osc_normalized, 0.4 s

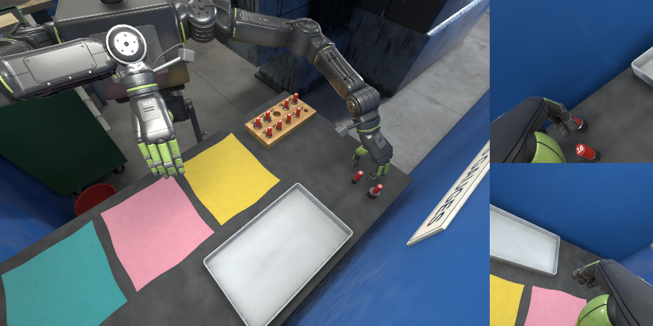R 424 45 273, 0 0 -100, 100 0 0, 96, tips 15 -12 123, 21 106 124, 4 106 125, -13 107 122, -28 104 102. L 543 571 83, 1 0 -100, -94 -34 -1, 39, tips 15 -20 124, 24 -74 125, 6 -74 125, -10 -40 66, -22 -39 60. Base. Camera 790 97 705, -53 18 -83, 34 94 -1

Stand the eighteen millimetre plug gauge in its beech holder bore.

[0.000, 0.000, 0.000, 0.000, 0.000, 0.000, -1.00, 0.000, 0.000, 0.000, 0.000, 0.000, 0.000, 0.000, 0.000, 0.000, 0.000, 0.000, 0.000, 0.000, 0.000, 0.000, 0.001, 0.000, -0.032, 0.000, 0.000, 0.000, 0.18, 0.000, 0.000, 0.000, 0.000, 0.000, 0.000, 0.000, 0.000, 0.000, 0.000, 0.000, 0.000, 0.000, 0.000, 0.000, 0.000, 0.000, 0.000]
